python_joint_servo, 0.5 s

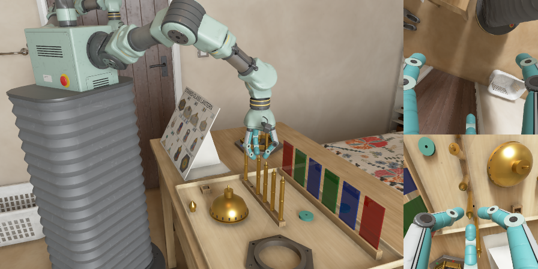R joints 44 114 -86 95 -88 60 40, 147 -685 949, 0 0 -100, -15 99 0, 25, tips 0 -21 146, 18 11 147, -18 10 146. L joints 117 43 -91 114 -106 120 -137, 409 189 1204, 0 0 -100, -98 -22 0, 142, tips 0 82 147, 71 -41 147, -71 -41 147. Torso joints 436. Base. Camera -714 -1067 1371, 77 53 -35, 56 -83 -4
right.servo_j([0.773, 1.998, -1.496, 1.653, -1.538, 1.056, 0.696])
right.gripper.move(0.025)
right.move_thumb(0.000, -0.021, 0.146)
right.move_index(0.018, 0.011, 0.147)
right.move_middle(-0.018, 0.010, 0.146)
left.servo_j([2.044, 0.748, -1.595, 1.981, -1.850, 2.103, -2.383])
left.gripper.move(0.142)
left.move_thumb(0.000, 0.082, 0.147)
left.move_index(0.071, -0.041, 0.147)
left.move_middle(-0.071, -0.041, 0.147)
torso.move(0.436)
base.move(0.000, 0.000, 0.000)

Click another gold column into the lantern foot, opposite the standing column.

right.servo_j([0.779, 1.952, -1.561, 1.632, -1.529, 0.979, 0.727])
right.move_thumb(0.000, -0.020, 0.146)
right.move_middle(-0.017, 0.010, 0.146)
left.servo_j([2.045, 0.749, -1.595, 1.982, -1.849, 2.103, -2.383])
